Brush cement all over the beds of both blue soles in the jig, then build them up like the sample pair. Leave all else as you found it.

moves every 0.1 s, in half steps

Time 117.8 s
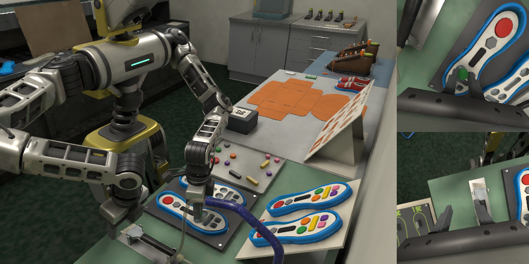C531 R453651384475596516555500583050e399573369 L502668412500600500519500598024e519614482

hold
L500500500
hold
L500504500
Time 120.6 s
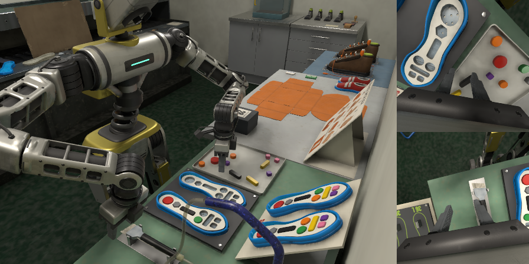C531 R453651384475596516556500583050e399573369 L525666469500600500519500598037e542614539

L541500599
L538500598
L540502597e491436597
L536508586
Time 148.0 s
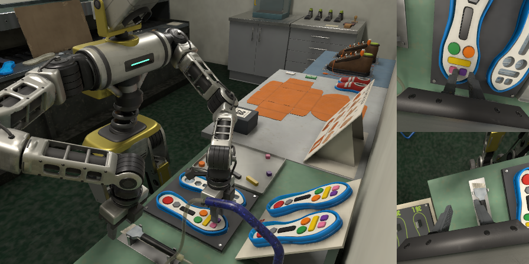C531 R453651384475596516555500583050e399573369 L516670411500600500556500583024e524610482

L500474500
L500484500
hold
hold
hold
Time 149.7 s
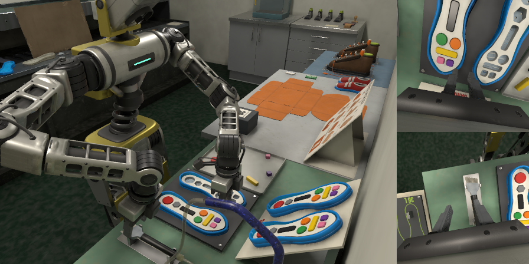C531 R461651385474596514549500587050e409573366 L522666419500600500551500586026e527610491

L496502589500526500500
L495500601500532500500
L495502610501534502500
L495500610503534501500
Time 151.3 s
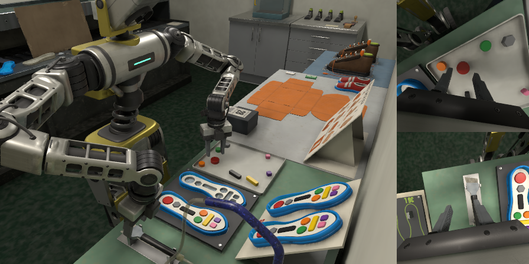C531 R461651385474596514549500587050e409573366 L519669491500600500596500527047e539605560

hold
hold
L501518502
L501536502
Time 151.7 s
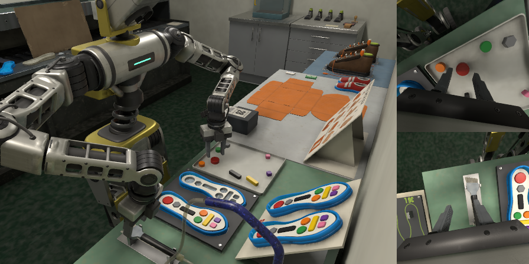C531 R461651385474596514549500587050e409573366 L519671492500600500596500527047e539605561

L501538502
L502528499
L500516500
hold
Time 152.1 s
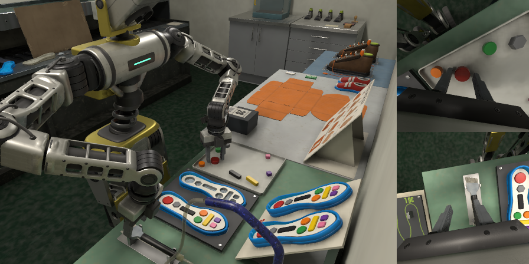C531 R462651385474596514549500587050e409573366 L520676492500600500596500527047e537608560

hold
L499498498500500500483
hold
L500500500
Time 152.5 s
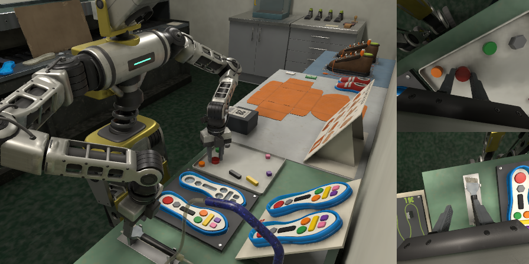C531 R462651385474596514549500587050e409573366 L519676492500600500596500527035e537608560

hold
L500496500
L500478500500500500494
L498458496
L487454479502504499500e517492476
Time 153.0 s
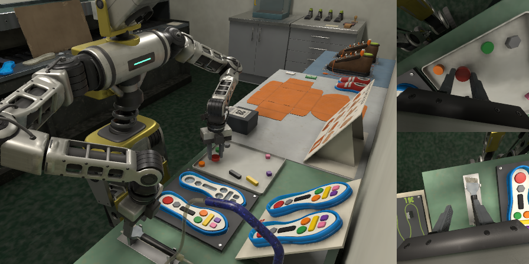C531 R462651385474596514549500587050e409573366 L519672491500600500596500527035e538606561

L473460464502510499500
L470476459500522500500
L473490464500532500500
L476498465500536500500
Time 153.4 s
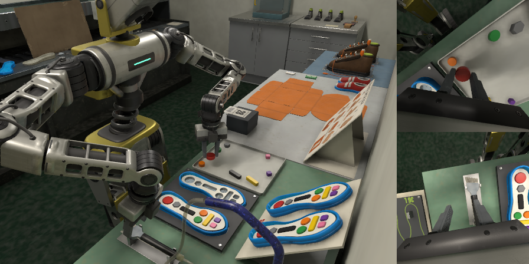C531 R461651385474596514549500587050e409573366 L514666484500600500599500512035e541608550

L471500461500538500500
L466500454500538500500
L464500451500538500500
L467500452500538500500
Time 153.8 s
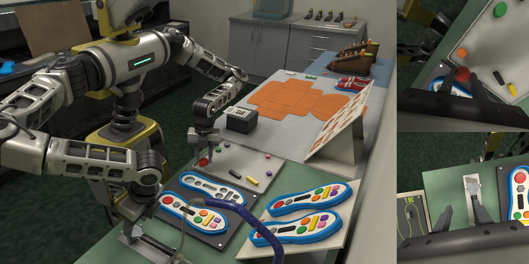C531 R461651385474596514549500587050e409573366 L507666474500600500599500484035e541611538

L470500457500538500500
L474500466498538501500
L479500470498536501500
L479500470500534500500
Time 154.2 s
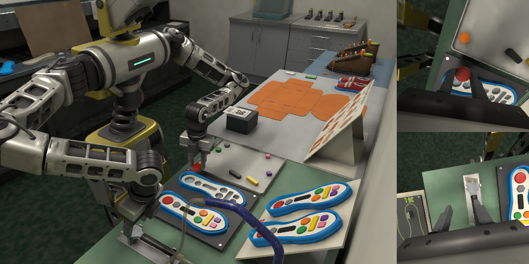C531 R462651385474596514549500587050e409573366 L501666467500600500591500458035e541612527

L477502467500530500500
L472508462500518500500
L472512462
L481508476
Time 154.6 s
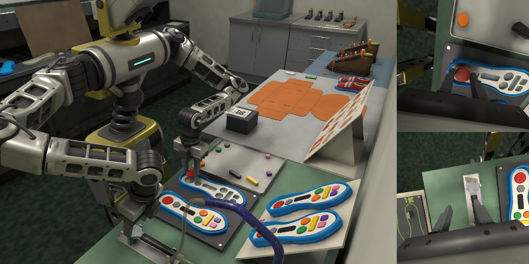C531 R461651385474596514549500587050e409573366 L496668459500600500583500445035e538613517

hold
L500500500
hold
L500502500
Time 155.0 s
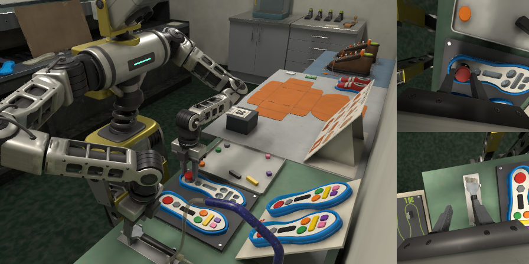C531 R462651385474596514549500587050e409573366 L495668458500600500584500445035e537614516

L501508502501502502500
L503516505
L502516504
L501514502
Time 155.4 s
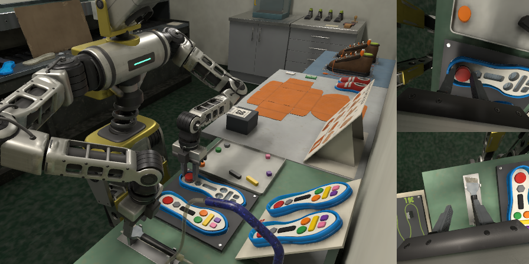C531 R462651385474596514549500587050e409573366 L495671459499600500583501444035e537614517

L500512500
L500512500
hold
L500502500500500500510
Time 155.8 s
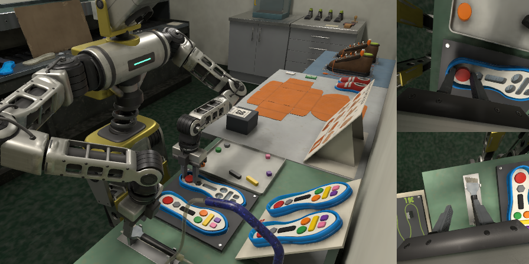C531 R462651385474596514549500587050e409573366 L495673459500600500583500444035e537615518

L500500500500500500504
hold
L498500501
L502496499
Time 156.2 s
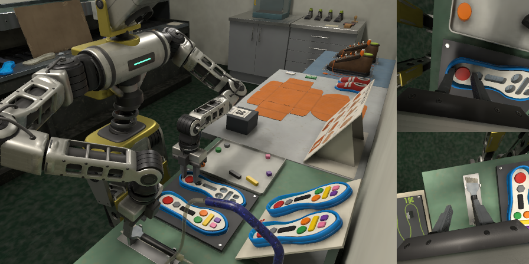C531 R461651385474596514549500587050e409573366 L495673459500600500583500444039e537615517

L504478498
L507462501500498500500
L523468506500492500500e518478509
L541482511500484500490
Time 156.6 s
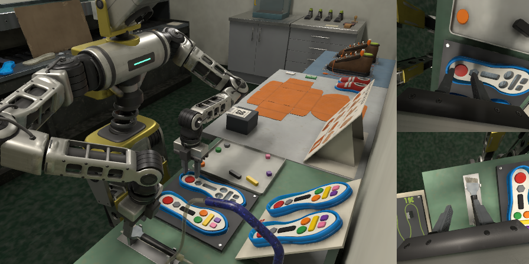C531 R461651385474596514549500587050e409573366 L497667459500600500585500447039e539612518

L541492511500474500500
L531498509500466500500
L526500507500462500500
L529500508500462500500
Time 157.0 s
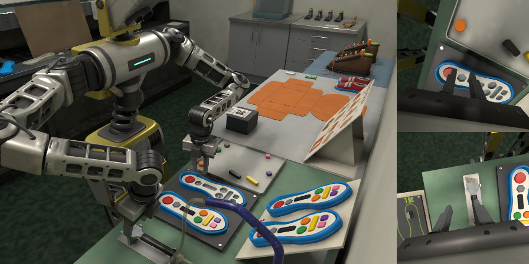C531 R461651385474596514549500587050e409573366 L505666461500600500594501467029e541611524

L533500508500462500500
L534500510502462499500
L537500511502462499500
L541500511500462500500
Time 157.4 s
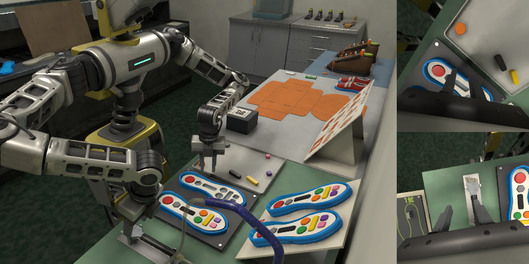C531 R461651385474596514549500587050e409573366 L512666463500600501600500495029e541612529

L543500510500462500500
L541500511500462500500
L537500511500462500500
L534500510500462500500
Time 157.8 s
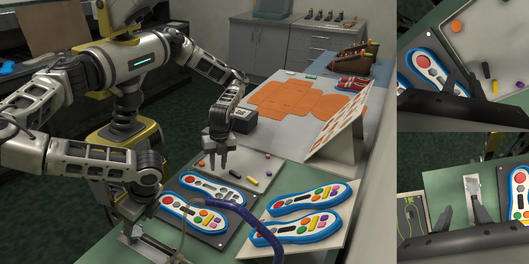C531 R461651385474596514549500587050e409573366 L521666465499600500597501523029e541611534

L528500506500464500500
L522502504499464498500
L518502504499462498500
L519502506502462499500
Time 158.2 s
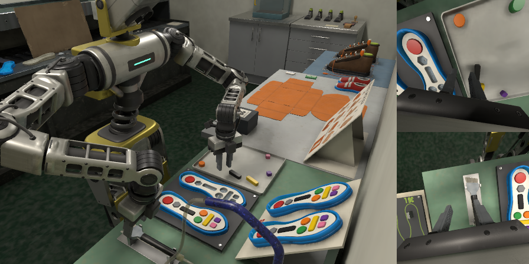C531 R461651385474596514549500587050e409573366 L526666466500600500587500549029e541612537

L529500508502466499500
L534504510500472500500
L541512511500482500500
L544518512
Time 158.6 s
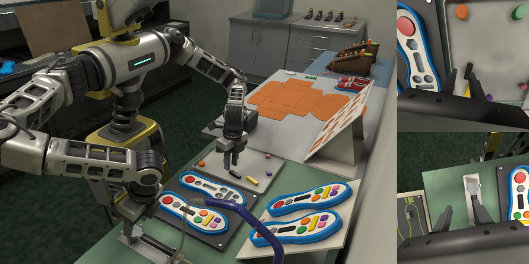C531 R461651385474596514549500587050e409573366 L533667468500600501575500566029e541612540

L529512508
hold
hold
hold
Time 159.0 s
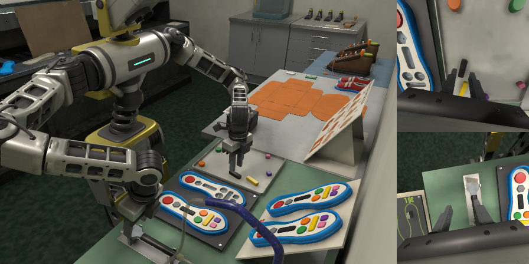C531 R461651385474596514549500587050e409573366 L537669469500600501575500566029e541611541

L499518498
L499534498497500499500e496504502
L498536501
L501528502
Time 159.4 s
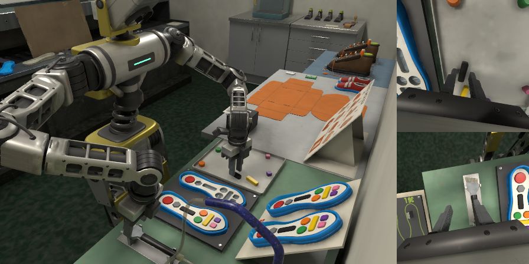C531 R462651385474596514549500587050e409573366 L537675469500600500575500567029e540612541

L500518500
hold
hold
L500498500500502500483
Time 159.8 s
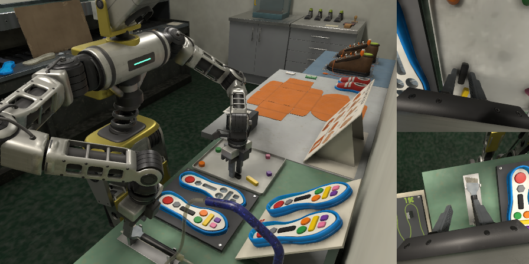C531 R461651385474596514549500587050e409573366 L537676469500600500575500566029e540613541

hold
hold
hold
L500498500
L500480500500498500494
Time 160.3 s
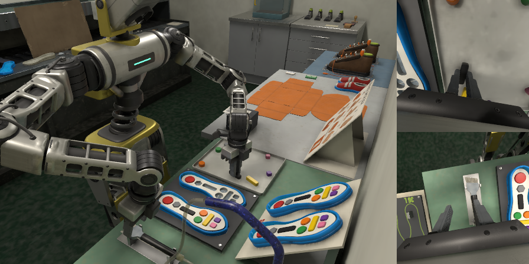C531 R462651385474596514549500587050e409573366 L537676469500600500575500566015e540613541

L496460497
L480452483500496500500
L460458464501490502500
L439472445501482502500
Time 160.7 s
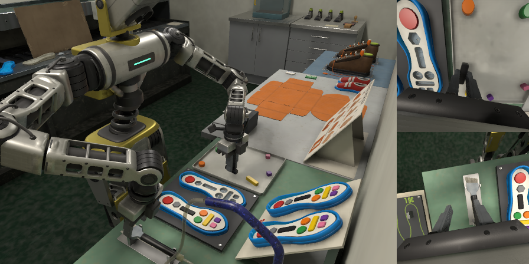C531 R462651385474596514549500587050e409573366 L531667464500600500571500570015e541612538

L428488436500476500500
L427498438500472500500
L434504444500472500500
L447508453500482500500
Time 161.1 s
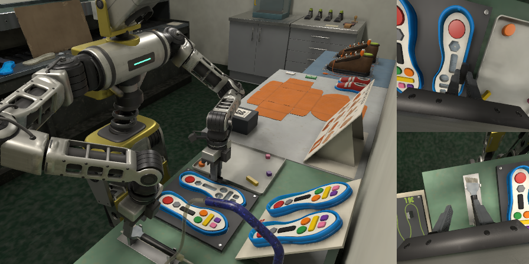C531 R461651385474596514549500587050e409573366 L516666451500600500557500582015e536618522

L460512464
L478508482
L493504495
L500500500
hold
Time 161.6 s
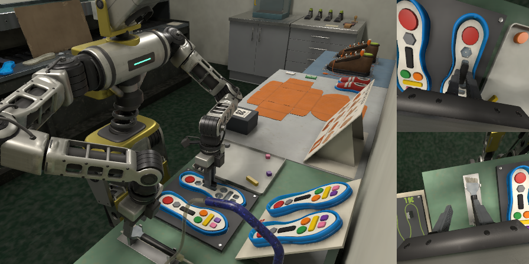C531 R462651385474596514549500587050e409573366 L512668448500600500556500583015e533620517

L500502500
L500510500
L499518503
L499518503
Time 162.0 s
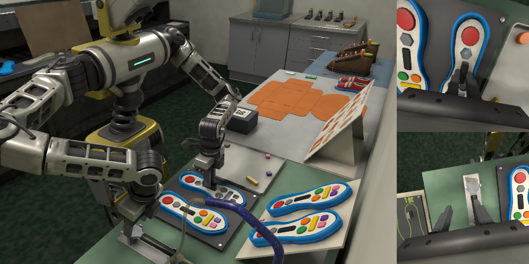C531 R462651385474596514549500587050e409573366 L512670448500600500556500583015e532620517

L500514500
L502512499
L500512500
L500508500
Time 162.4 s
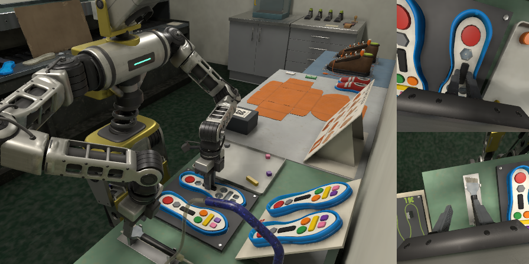C531 R462651385474596514549500587050e409573366 L512673448500600500556500583015e532621518

L500502500500500500510
L500500500500500500507
hold
hold
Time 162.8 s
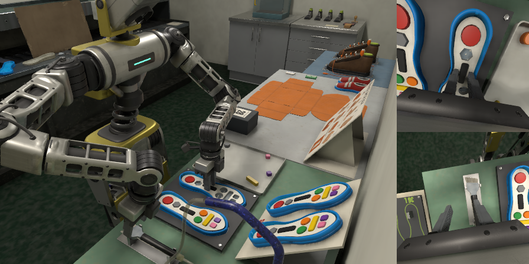C531 R461651385474596514549500587050e409573366 L512673448500600500556500583022e532621518

L500496500e506494499
L500480500
L501464506
L508466538500496500500
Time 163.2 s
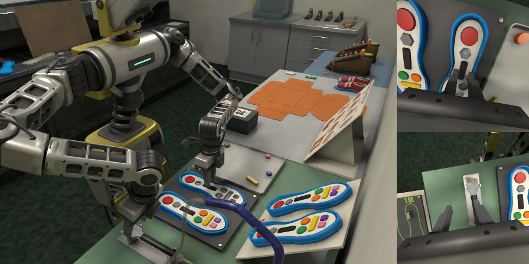C531 R461651385474596514549500587050e409573366 L512668449500600500556500583022e533620518

L514478578500494500515
L519490600500488500500
L521496608500486500500
L519500609501486502500
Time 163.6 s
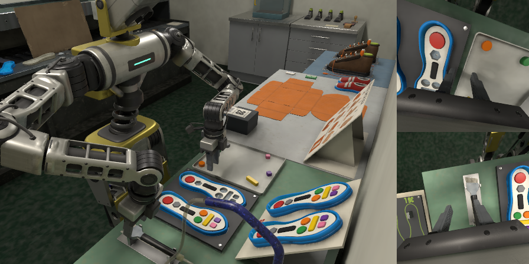C531 R462651385474596514549500587050e409573366 L516666471500600499548501588037e536618537

L519502609503486501500e502468615
L519502609502486499500e497456615
L520500611500486500500
L521502610500484500500
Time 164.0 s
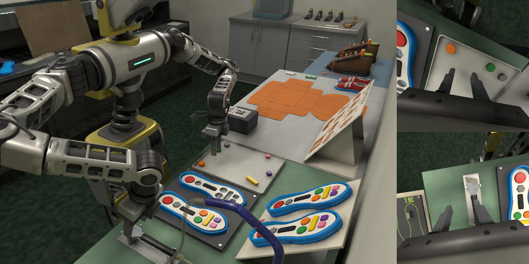C531 R462651385474596514549500587050e409573366 L520666494500600499539501592037e535610562

L519504605502484499500
L515512584503490501500
L512518559501496502500
L507514532
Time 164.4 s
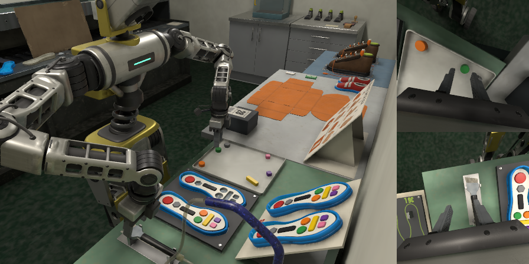C531 R461651385474596514549500587050e409573366 L523669510499600500532500595037e530597579

hold
hold
hold
hold
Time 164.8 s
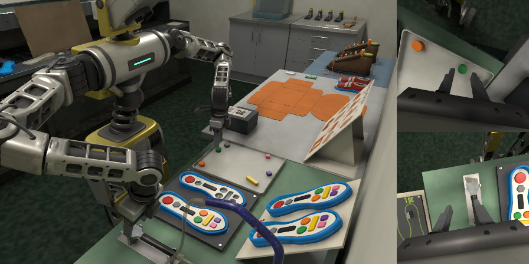C531 R461651385474596514549500587050e409573366 L523669511499600500533500595037e530596581

L501518497
L503534496501500497500
L502536499
L502528499
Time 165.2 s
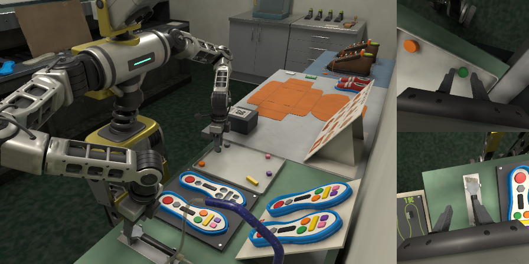C531 R462651385474596514549500587050e409573366 L524675510500600500533500595037e530599579

L500516500
L500506500
hold
L500500500500500500483
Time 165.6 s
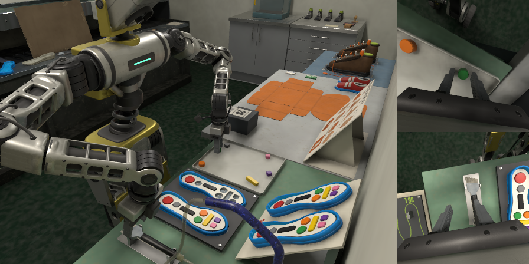C531 R461651385474596514549500587050e409573366 L524676510501600500533499595037e529600579

hold
hold
hold
L500496500
L500480500500500500493
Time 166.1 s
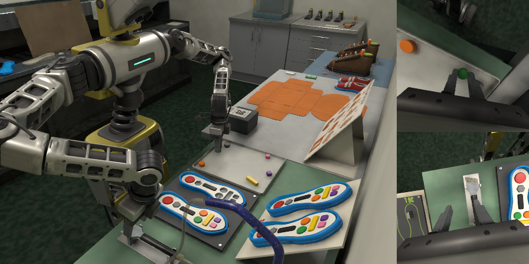C531 R462651385474596514549500587050e409573366 L524676510501600500533499595025e529600579

L500462496500500500504
L500454473
L500456446
L500472420500496500500
